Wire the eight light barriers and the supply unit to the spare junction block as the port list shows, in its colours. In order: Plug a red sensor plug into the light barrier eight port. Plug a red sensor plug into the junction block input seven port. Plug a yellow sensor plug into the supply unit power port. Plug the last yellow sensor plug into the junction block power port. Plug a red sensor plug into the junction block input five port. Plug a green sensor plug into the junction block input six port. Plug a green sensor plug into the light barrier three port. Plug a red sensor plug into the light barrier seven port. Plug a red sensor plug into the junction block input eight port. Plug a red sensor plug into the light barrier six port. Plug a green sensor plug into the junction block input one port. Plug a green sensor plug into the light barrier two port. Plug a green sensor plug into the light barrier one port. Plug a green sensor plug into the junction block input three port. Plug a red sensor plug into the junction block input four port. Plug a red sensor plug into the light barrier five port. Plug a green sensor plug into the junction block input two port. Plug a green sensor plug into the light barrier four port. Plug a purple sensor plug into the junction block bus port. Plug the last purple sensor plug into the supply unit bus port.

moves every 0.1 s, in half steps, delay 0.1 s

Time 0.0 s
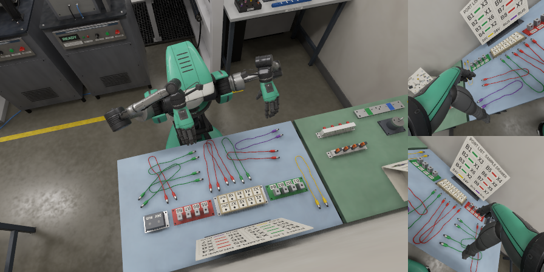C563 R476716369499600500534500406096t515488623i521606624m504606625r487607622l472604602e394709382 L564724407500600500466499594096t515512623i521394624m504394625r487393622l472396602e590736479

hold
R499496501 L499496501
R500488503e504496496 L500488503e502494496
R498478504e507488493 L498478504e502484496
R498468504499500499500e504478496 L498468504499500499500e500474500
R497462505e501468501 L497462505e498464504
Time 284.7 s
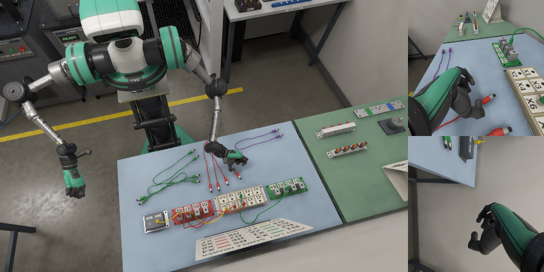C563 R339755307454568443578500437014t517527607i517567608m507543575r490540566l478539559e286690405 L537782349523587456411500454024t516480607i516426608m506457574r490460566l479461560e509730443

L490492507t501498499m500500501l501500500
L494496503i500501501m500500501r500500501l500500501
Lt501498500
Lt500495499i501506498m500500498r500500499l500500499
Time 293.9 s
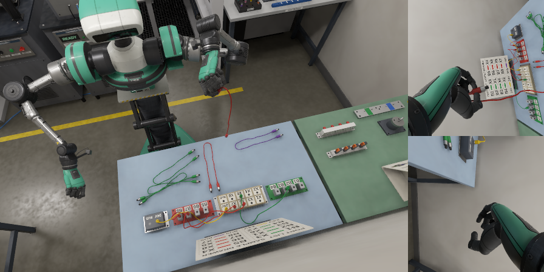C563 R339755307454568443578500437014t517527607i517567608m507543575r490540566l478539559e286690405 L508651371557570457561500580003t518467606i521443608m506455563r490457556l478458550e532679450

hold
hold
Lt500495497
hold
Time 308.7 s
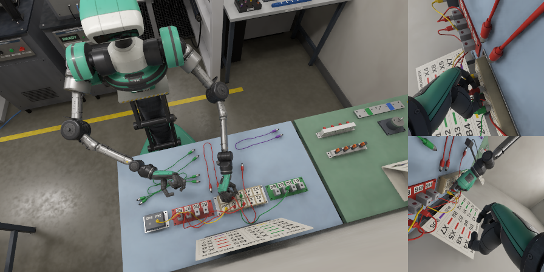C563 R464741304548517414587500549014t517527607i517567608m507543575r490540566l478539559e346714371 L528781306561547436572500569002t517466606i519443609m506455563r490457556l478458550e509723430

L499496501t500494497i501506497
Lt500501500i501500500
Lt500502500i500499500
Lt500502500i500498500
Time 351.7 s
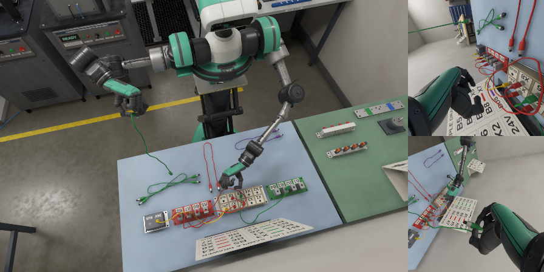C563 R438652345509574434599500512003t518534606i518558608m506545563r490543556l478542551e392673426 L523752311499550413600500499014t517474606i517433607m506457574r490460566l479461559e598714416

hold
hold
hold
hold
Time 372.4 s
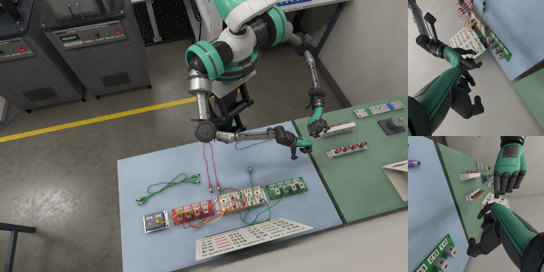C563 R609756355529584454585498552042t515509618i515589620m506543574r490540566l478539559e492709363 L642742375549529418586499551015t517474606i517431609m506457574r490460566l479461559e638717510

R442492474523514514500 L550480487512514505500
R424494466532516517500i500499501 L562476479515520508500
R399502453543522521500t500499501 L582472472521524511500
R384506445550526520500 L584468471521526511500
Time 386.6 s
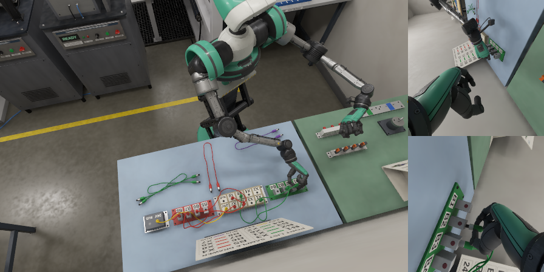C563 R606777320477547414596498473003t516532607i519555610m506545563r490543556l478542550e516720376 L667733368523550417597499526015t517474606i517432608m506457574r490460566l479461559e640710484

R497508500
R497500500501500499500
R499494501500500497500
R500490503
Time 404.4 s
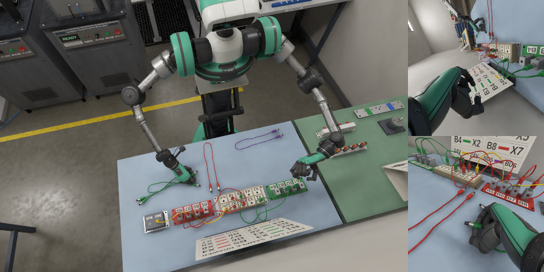C563 R476796344545587521542500409001t518535605i518560606m506543572r490540564l479539558e406712417 L598733316485550415598499482015t517474606i517432608m506457574r490460566l479461559e623709433

Ri502490495m500500497r500500497
Ri502490496m500500497l501501497
Rm500500497r500500497
Rt501511495m500500497r500500497l500500498
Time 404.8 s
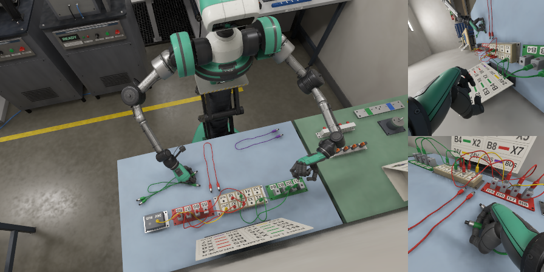C563 R476796344545587521542500409000t518536605i519560606m506543568r491540561l479540555e406712417 L598733316485550415598499482015t517474606i517432608m506457574r490460566l479461559e623709433

Ri502489495m500500497l500500498
Rm500500497r499501497l500500498
hold
Rm500501498l500501498
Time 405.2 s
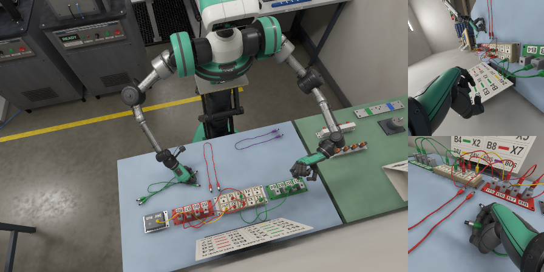C563 R476796344545587521542500409000t519536605i520560607m507543565r490541558l479540553e406712417 L598733316485550415598499482015t517474606i517432608m506457574r490460566l479461559e623709433

hold
R501502501r500501499
hold
R501500501
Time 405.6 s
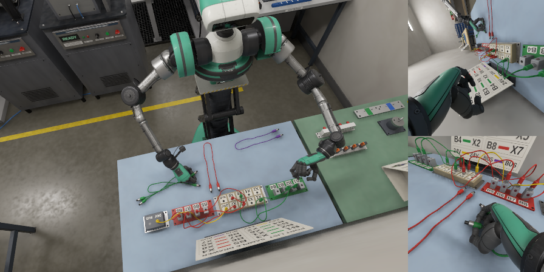C563 R476796344545587521542500409001t519536605i520560607m506544563r490542557l478541551e406712417 L598733316485550415598499482015t517474606i517432608m506457574r490460566l479461559e623709433

R501498501m500501499r500502499l500501499
R501494501
R500482500t500507497i500492497
R500470500t499504498i499495498
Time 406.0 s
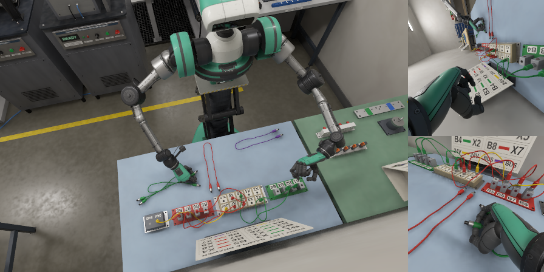C563 R476795344545587521542500409001t519536605i520560607m506545562r490543556l478542551e405711417 L598733316485550415598499482015t517474606i517432608m506457574r490460566l479461559e623709433

R500458500
R501452501
R500456500t500505498
R500468500
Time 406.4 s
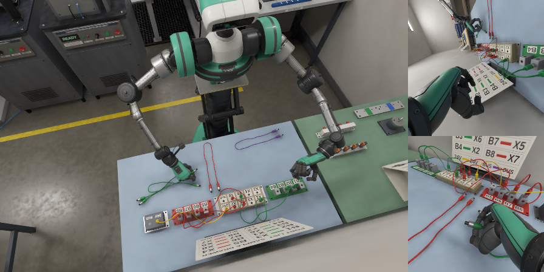C563 R476786344545587521542500409002t518535605i518560607m506545562r490543556l478542550e402705417 L598733316485550415598499482015t517474606i517432608m506457574r490460566l479461559e623709433

R500482500
hold
hold
hold
R492490497500494497500
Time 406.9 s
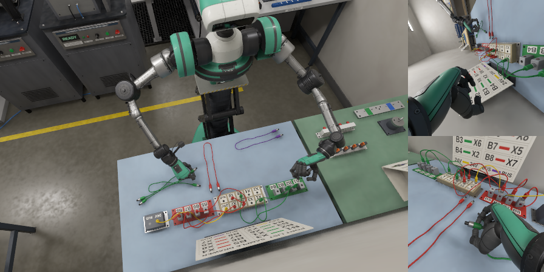C563 R476784344545587521542500409002t518535606i518560607m506545562r490543556l478542550e402704418 L598733316485550415598499482015t517474606i517432608m506457574r490460566l479461559e623709433

R482476492500488497500
R468456485501482499500
R456438478503474497500e499482490
R445418471502468496500t501506498i501494498
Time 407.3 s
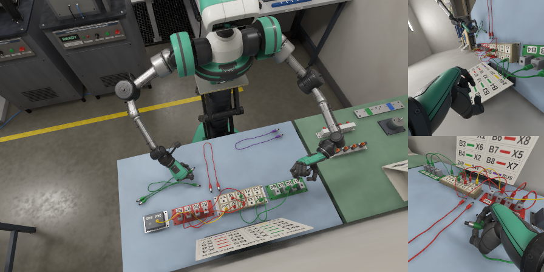C563 R471777342544586526551500414002t518535606i518560607m506545562r490543556l478542550e401702417 L598733316485550415598499482015t517474606i517432608m506457574r490460566l479461559e623709433

R439404468500466497500
R439396471499468501500t501508497i502493497
R442392474498472504500t501509496i502492496
R446390476495476507500t501510495i502490495
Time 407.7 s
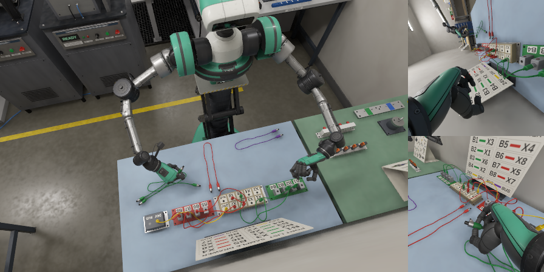C563 R459758336538586535569499428002t518536606i519560608m506545562r490543556l478542550e402698413 L598733316485550415598499482015t517474606i517432608m506457574r490460566l479461559e623709433

R450388477491480511500t501511494i501489494
R456386481488484513500t501512493i501488493
R460382482484490515500i502488494
R465382485481494517500
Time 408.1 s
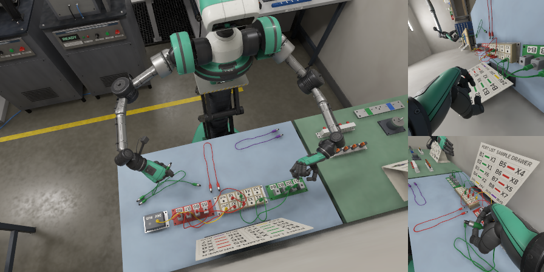C563 R449735332527591533578500437001t518536605i518560607m506545562r490543556l478542550e402693411 L598733316485550415598499482015t517474606i517432608m506457574r490460566l479461559e623709433

R470380487478496520500
R474378489473502521500
R478378490470506524500
R482378495467510529500t501509496i501490495
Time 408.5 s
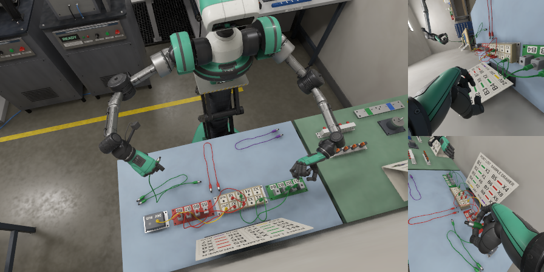C563 R442710328513598516578500438001t518536605i520560607m506545562r490543556l478542550e400686411 L598733316485550415598499482015t517474606i517432608m506457574r490460566l479461559e623709433

R485376495464514532500t500508496i500491495
R487376498463518536500t501509496i501490495e499472499
R490376498462522539500t501511494i501489494e506474486
R494376500461526543500t501510495i502490495
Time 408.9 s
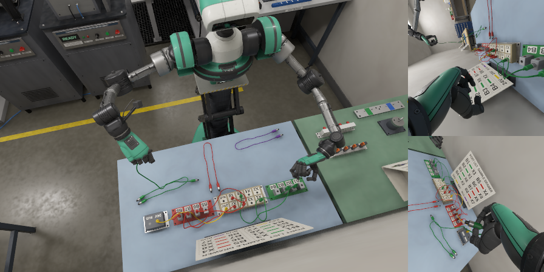C563 R438684326489599491571501430001t518536605i519560607m506545562r490543556l478542550e400680411 L598733316485550415598499482015t517474606i517432608m506457574r490460566l479461559e623709433

R499380499459528547500t501509496i501491496
R500390500463530549500t501510495i502490495
R500406500469528544500t501511494i502489494
R500432500478520533500t501512494i502488494
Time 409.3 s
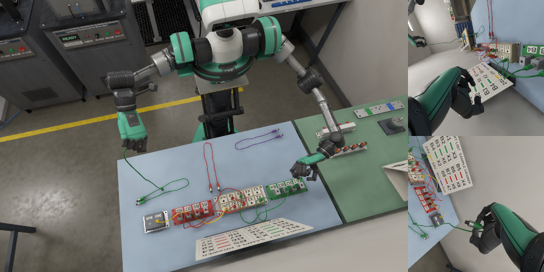C563 R436660325455584471555500416001t518536605i519560607m506545562r490543556l478542550e406676402 L598733316485550415598499482015t517474606i517432608m506457574r490460566l479461559e623709433

R501458499486514523500
R500482500
R500494500t501508496i501492496
Rt500504498i500495498
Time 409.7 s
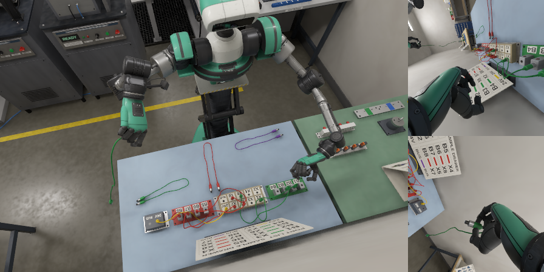C563 R435651325442575468547500412001t518536605i519560607m506545562r490543556l478542550e409674399 L598733316485550415598499482015t517474606i517432608m506457574r490460566l479461559e623709433

hold
hold
hold
hold
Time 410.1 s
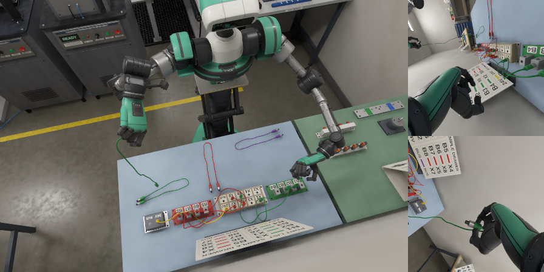C563 R435651324442575468548500412002t518535606i518560608m506545562r490543556l478542550e409674399 L598733316485550415598499482015t517474606i517432608m506457574r490460566l479461559e623709433

hold
hold
hold
hold
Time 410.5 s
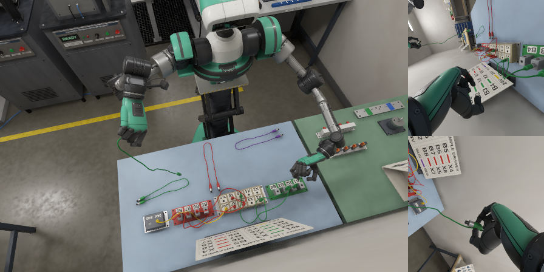C563 R435652324442575468548500412002t518535606i518560608m506545562r490543556l478542550e409674399 L598733316485550415598499482015t517474606i517432608m506457574r490460566l479461559e623709433

hold
hold
hold
hold
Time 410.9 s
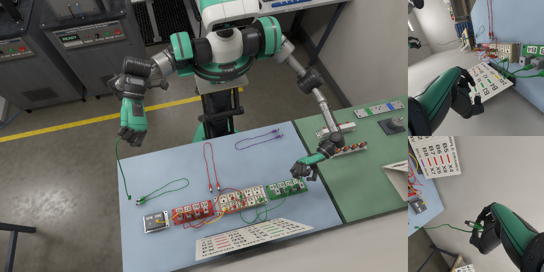C563 R435652324442575468548500412002t518535606i518560608m506545562r490543556l478542550e409674399 L598733316485550415598499482015t517474606i517432608m506457574r490460566l479461559e623709433

hold
hold
hold
hold
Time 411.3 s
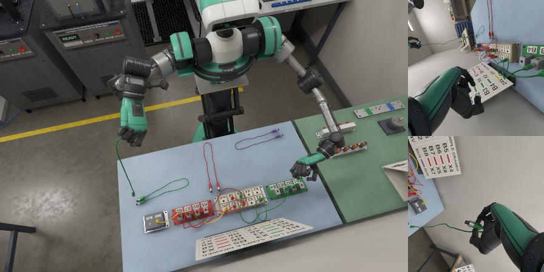C563 R435652324442575468548500412002t518535606i518560608m506545562r490543556l478542550e409674399 L598733316485550415598499482015t517474606i517432608m506457574r490460566l479461559e623709433

hold
hold
hold
hold
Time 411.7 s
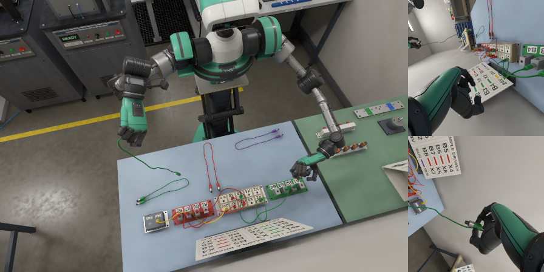C563 R435652324442575468548500412002t518535606i518560608m506545562r490543556l478542550e409674399 L598733316485550415598499482015t517474606i517432608m506457574r490460566l479461559e623709433

hold
hold
hold
hold
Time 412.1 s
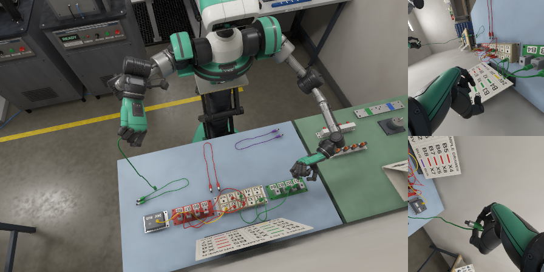C563 R435652324442575468548500412002t518535606i518560608m506545562r490543556l478542550e409674399 L598733316485550415598499482015t517474606i517432608m506457574r490460566l479461559e623709433

hold
hold
hold
hold
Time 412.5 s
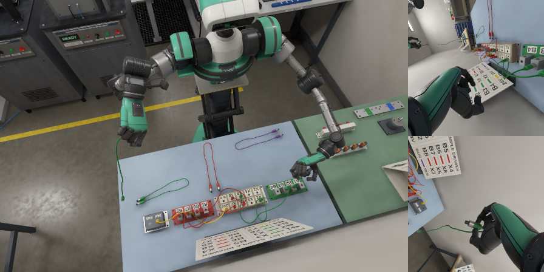C563 R435652324442575468548500412002t518535606i518560608m506545562r490543556l478542550e409674399 L598733316485550415598499482015t517474606i517432608m506457574r490460566l479461559e623709433

hold
hold
hold
hold
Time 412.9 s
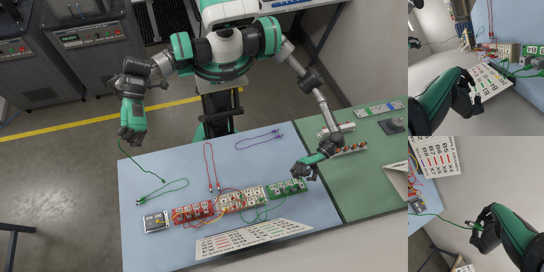C563 R435652324442575468548500412002t518535606i518560608m506545562r490543556l478542550e409674399 L598733316485550415598499482015t517474606i517432608m506457574r490460566l479461559e623709433

hold
hold
hold
hold
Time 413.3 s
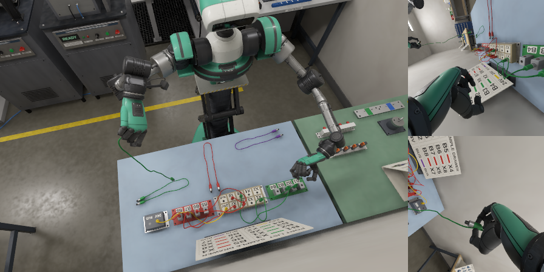C563 R435652324442575468548500412002t518535606i518560608m506545562r490543556l478542550e409674399 L598733316485550415598499482015t517474606i517432608m506457574r490460566l479461559e623709433

hold
hold
hold
hold
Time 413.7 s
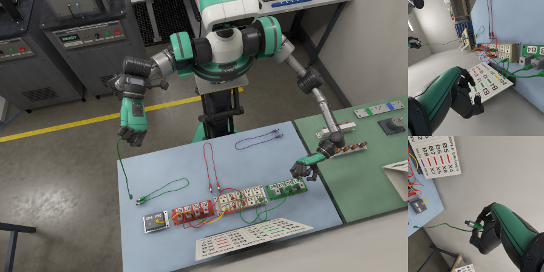C563 R435652324442575468548500412002t518535606i518560608m506545562r490543556l478542550e409674399 L598733316485550415598499482015t517474606i517432608m506457574r490460566l479461559e623709433

hold
hold
hold
hold
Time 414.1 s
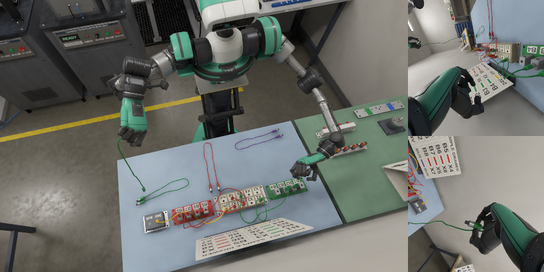C563 R435652324442575468548500412002t518535606i518560608m506545562r490543556l478542550e409674399 L598733316485550415598499482015t517474606i517432608m506457574r490460566l479461559e623709433

hold
hold
hold
hold
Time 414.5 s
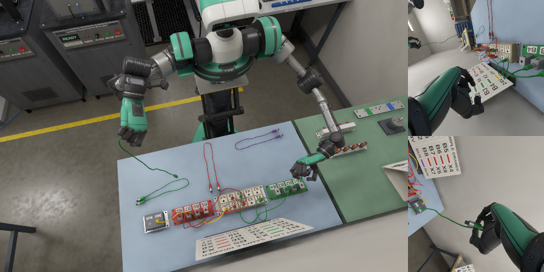C563 R435652324442575468548500412002t518535606i518560608m506545562r490543556l478542550e409674399 L598733316485550415598499482015t517474606i517432608m506457574r490460566l479461559e623709433

hold
hold
hold
hold
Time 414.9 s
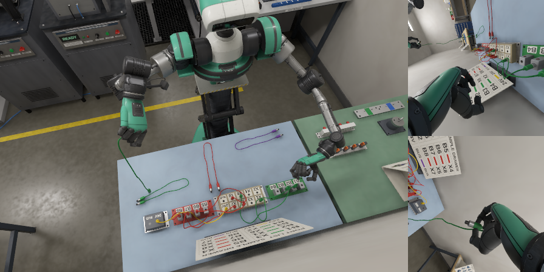C563 R435652324442575468548500412002t518535606i518560608m506545562r490543556l478542550e409674399 L598733316485550415598499482015t517474606i517432608m506457574r490460566l479461559e623709433

hold
hold
hold
hold
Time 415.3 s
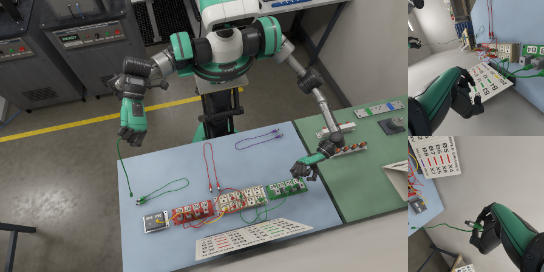C563 R435652324442575468548500412002t518535606i518560608m506545562r490543556l478542550e409674399 L598733316485550415598499482015t517474606i517432608m506457574r490460566l479461559e623709433

hold
hold
hold
hold
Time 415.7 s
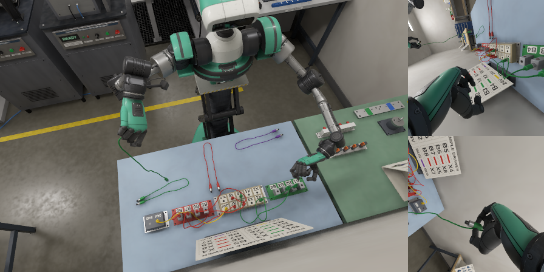C563 R435652324442575468548500412002t518535606i518560608m506545562r490543556l478542550e409674399 L598733316485550415598499482015t517474606i517432608m506457574r490460566l479461559e623709433

hold
hold
hold
hold
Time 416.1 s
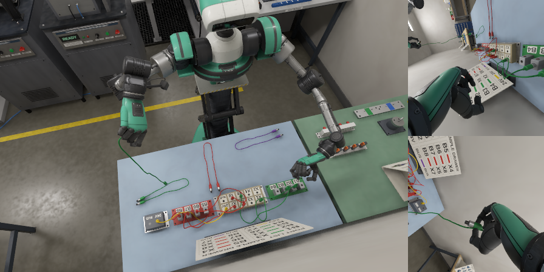C563 R435652324442575468548500412002t518535606i518560608m506545562r490543556l478542550e409674399 L598733316485550415598499482015t517474606i517432608m506457574r490460566l479461559e623709433

hold
hold
hold
hold
